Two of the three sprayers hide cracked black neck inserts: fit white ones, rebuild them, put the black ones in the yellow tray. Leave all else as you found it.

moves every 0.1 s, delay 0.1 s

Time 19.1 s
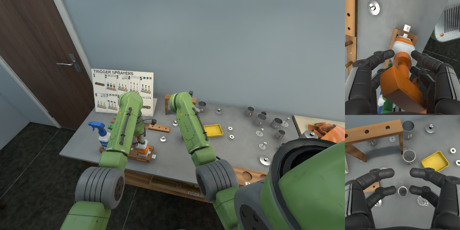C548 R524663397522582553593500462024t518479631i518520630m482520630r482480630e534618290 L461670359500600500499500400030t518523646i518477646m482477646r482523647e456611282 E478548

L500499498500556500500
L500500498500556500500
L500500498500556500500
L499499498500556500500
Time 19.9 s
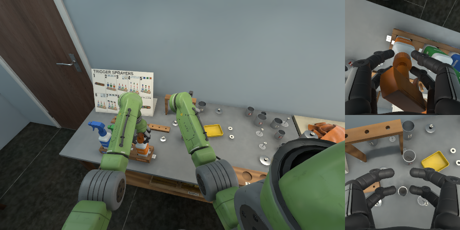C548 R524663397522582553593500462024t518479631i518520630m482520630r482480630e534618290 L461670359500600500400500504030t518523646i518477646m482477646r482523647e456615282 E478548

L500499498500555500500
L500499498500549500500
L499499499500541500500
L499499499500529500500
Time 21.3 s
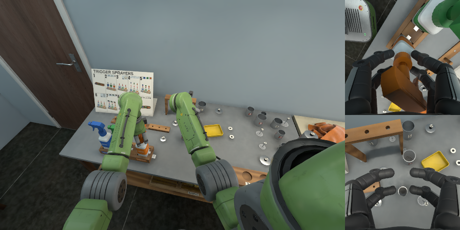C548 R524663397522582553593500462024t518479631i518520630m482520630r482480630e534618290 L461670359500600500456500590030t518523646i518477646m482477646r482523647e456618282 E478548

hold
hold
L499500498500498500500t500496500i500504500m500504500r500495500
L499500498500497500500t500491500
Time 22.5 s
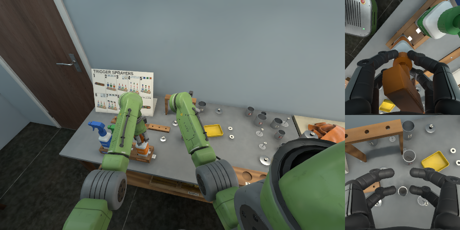C548 R524663397522582553593500462024t518479631i518520630m482520630r482480630e534618289 L461671359500600500440500580014t518515645i518485646m482485645r482515646e456617282 E478548

L499498498500451500500t500493498
L500498498500447500500t500493498i500512496m500511496r500487495
L500498498500445500500t500491496i500514494m500513494r500485494
L500498498500444500500t500490495i500516493m500515493r500483492
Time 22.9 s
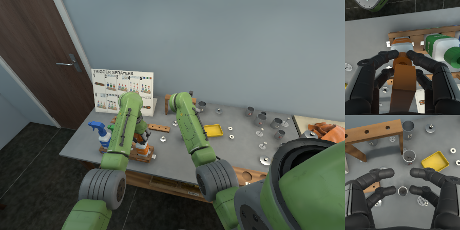C548 R524663397522582553593500462024t518479631i518520630m482520630r482480630e534618289 L461670359500600500403500523013t518514646i518486646m482486645r482514646e456615282 E478548

L500498498501444500500t500489496
L500498498501444500500t500490496
L500497498500444500500m500515494e500494501
L500498498500444500500
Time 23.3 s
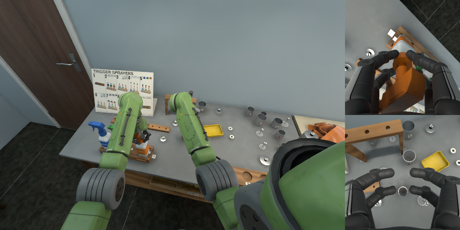C548 R524663397522582553593500462024t518479631i518520630m482520630r482480630e534618289 L461671359500600500411500455012t519514645i518486645m482486645r482514645e456612281 E478548

L500498499500445500500i500516493
L500498498500445500500
L499498498500444500500
L500498498501444500500
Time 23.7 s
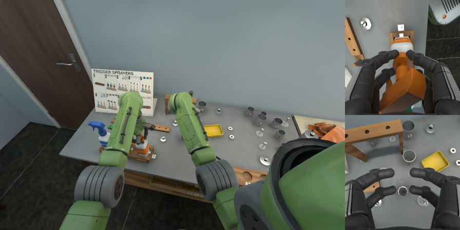C548 R524663397522582553593500462024t518479631i518520630m482520630r482480630e534618289 L461670359500600499479499402012t519513645i518486645m482487645r482514645e457609282 E478548

L500498499501444500500e500495501
L500498499500444500500
L500497499500444500500
L500498499500445500500
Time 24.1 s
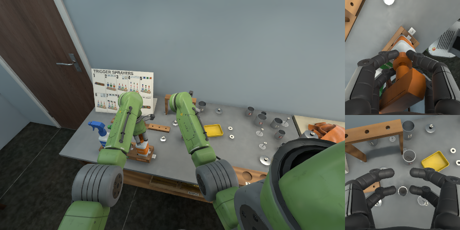C548 R524663397522582553593500462024t518479631i518520630m482520630r482480630e534618290 L461670359500600500555500417012t519514645i518486645m482487645r482514645e456606282 E478548

L500498498500444500500e500496501
L500497498500445500500e500500501
L499498499500451500500
L500498499500460500500
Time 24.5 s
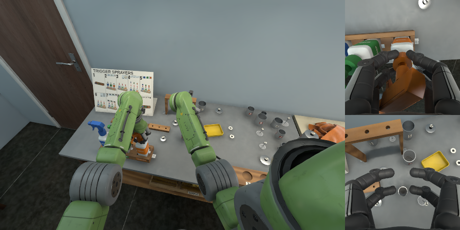C548 R524662397522582553593500462024t518479631i518520630m482520630r482480630e534618289 L461669359500600500598500480012t519514645i518486645m482487645r482514645e456604281 E478548

L500498498501471501500
L500498499500481501500
L500498499500490500500
hold
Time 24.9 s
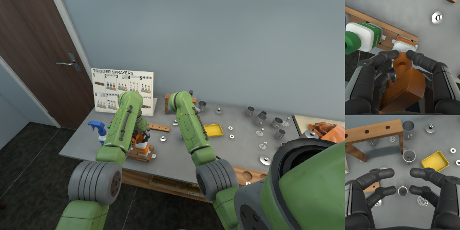C548 R524662397522582553593500462024t518479631i518520630m482520630r482480630e534618290 L461669359500600500599500515012t519513645i518486645m482487645r482514645e457602282 E478548

hold
Lt499492497i501512495m501511496r501487495
L499498499500501500500t500497499i500504499m500504499r500496499
Lt500501500i500499500m500499500r500501500
L499498498500502500500t500501500i500499500
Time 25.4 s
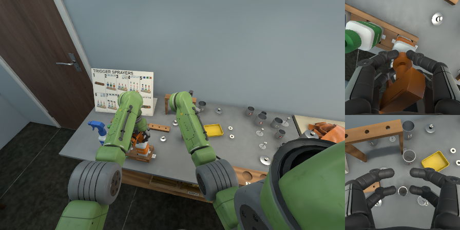C548 R524662397522582553593500462024t518479631i518520630m482520630r482480630e534618290 L461669359500600500598500518013t519514645i518485646m482486646r482514646e456602282 E478548

L500499498500508500500t500502500i500499500m500499500r500501500
L500499499500515500500t500502500i500498500m500498500r500502500
L500499499500528500500t500505500i500495500m500495500r500505500
L499499498500540500500t500506500i500494500m500493500r500506500
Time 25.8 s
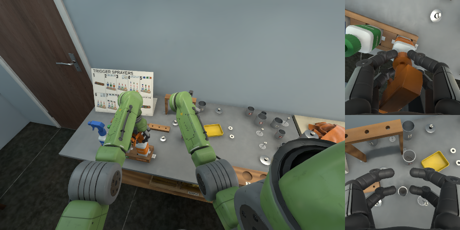C548 R524662397522582553593500462024t518479631i518520630m482520630r482480630e534618290 L461669359500600500600500507018t519516646i518483646m482484646r482517646e456602282 E478548

L499499498500549500500i500496500m500492500r500505500
L499500498500553500500t500502501m500496501
L500500499500556500500t500501501m500499501
L500500498500556500500
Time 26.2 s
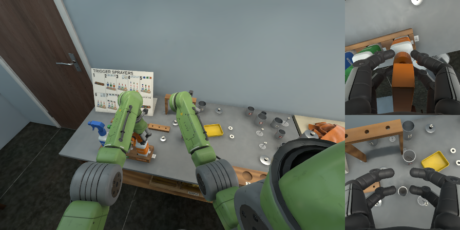C548 R524662397522582553593500462024t518479631i518520630m482520630r482480630e534618290 L461669359500600500584500445029t519522646i518478646m482476646r482523646e456604282 E478548

L500499498500556499500
L499499498500556499500
L499499498500556500500
L500499499500556500500i500499501
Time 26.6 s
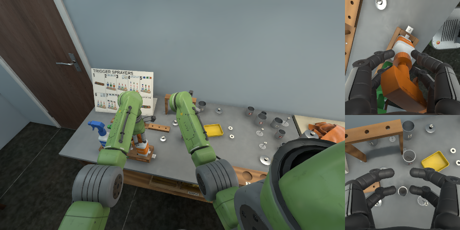C548 R524662397522582553593500462024t518479631i518520630m482520630r482480630e534618290 L461669359500600500519500402029t519523647i518478646m482477647r482523646e456607282 E478548

L500499499500556500500
L499499499500556500500
L499500498500556500500
L500500498500556500500
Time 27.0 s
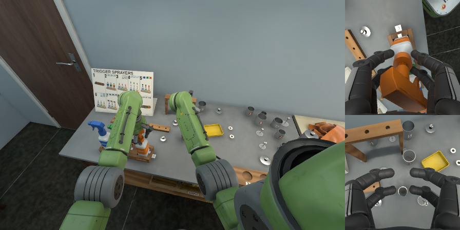C548 R524662397522582553593500462024t518479631i518520630m482520630r482480630e534618290 L461669359500600500443500418030t519523647i518477647m482477647r482523646e456610282 E478548

L500499498500556500500
L500499499500556500500
L499499499500556500500
L499499498500556500500
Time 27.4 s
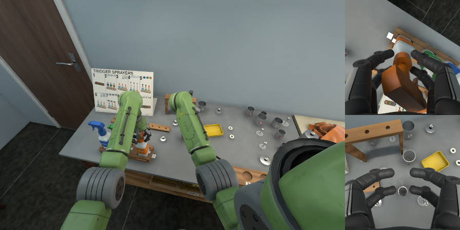C548 R524662397522582553593500462024t518479631i518520630m482520630r482480630e534618290 L461669359500600500401500484030t519523647i518477647m482477647r482523646e456612282 E478548

L500499498500556500500
L500500498500555500500
L500499499500549500500
L500499499500541500500
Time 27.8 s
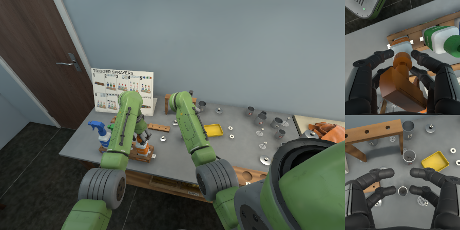C548 R524662397522582553593500462024t518479631i518520630m482520630r482480630e534618290 L461669359500600500420500560030t519523647i518477647m482477647r482523646e456615282 E478548

L500499498500529500500
L499499498501519500500
L499499498501509500500
L499499499500503500500
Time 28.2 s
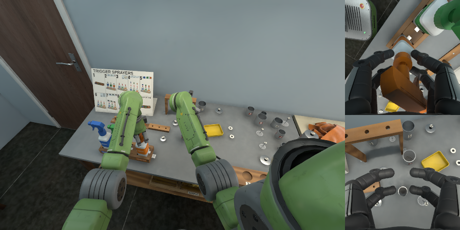C548 R524662397522582553593500462024t518479631i518520630m482520630r482480630e534618290 L461669359500600500454500589030t519523647i518477647m482477647r482523646e456616282 E478548

hold
hold
hold
L500499498500498500500t500497500i500504500m500503500r500498500
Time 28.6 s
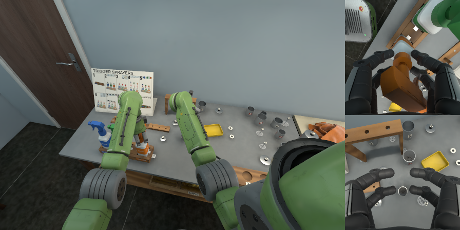C548 R524662397522582553593500462024t518479631i518520630m482520630r482480630e534618290 L461669359500600500456500590030t519523647i518477647m482477647r482523646e456616282 E478548

L500499498500497500500t500495500i500506500m500505500r500495500
L500499498500497500500t500495500i500506500m500505500
Lt500495500i500506500m500505500r500495500
Lt500496500m500505500r500495500
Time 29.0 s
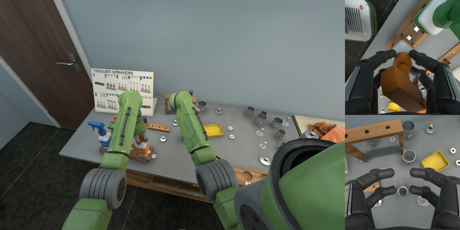C548 R524662397522582553593500462024t518479631i518520630m482520630r482480630e534618290 L461669359500600500454500589021t519518647i518481647m482481647r482520646e456616282 E478548

L499500499501498500500r500495500
L499500499501493500500t500496498i500507497m500506498r500495498
L499500498500485500500t500493497i500512495m500511495r500491496
L500499498500472500500t499492496i500514494m500513494r500490495
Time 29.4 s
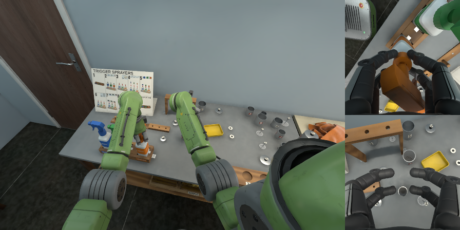C548 R524662397522582553593500462024t518479631i518520630m482520630r482480630e534618290 L461669359500600500450500586015t519515647i518484647m482484647r482516647e456616282 E478548

L500498499500460500500r500489496
L499498499500452500500r500489496
L499498499500447500500t500492497i500514495m500513495r500487495
L499498499501445500500t500491496i500516493m500515494r500486494
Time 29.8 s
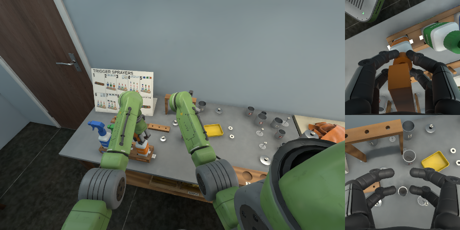C548 R524662397522582553593500462024t518479631i518520630m482520630r482480630e534618290 L461669359500600500414500550011t519513645i518486646m482486646r482515645e456614282 E478548

L500498499501444500500t500489496i500518492m500517493r500484493
L499498499500444500500i500518492m500517493r500483493
L499498499500444500500i500518492
L499498499500444500500m500517493r500482493e499494500
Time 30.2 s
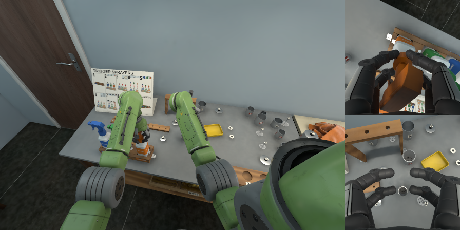C548 R524662397522582553593500462024t518479631i518520630m482520630r482480630e533618290 L461669359500600500403500474010t519513645i518487646m482487645r482514645e456610282 E478548

L499498498501444500500
L499498498501444500500
L499498498500444500500
L499498498500444500500
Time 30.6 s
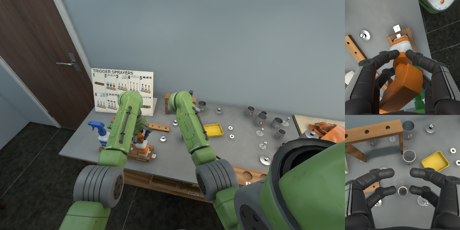C548 R524662397522582553593500462024t518479631i518520630m482520630r482480630e534618290 L461669359500600500451500413010t519512645i518487646m482487646r482514646e456608281 E478548

L499498499501444500500i500517493m500516493r500484493
L499498498501445500500
L500498498500444500500e499494502
L499498499500444500500t499491496i500516493m500515494r500485493e500500502
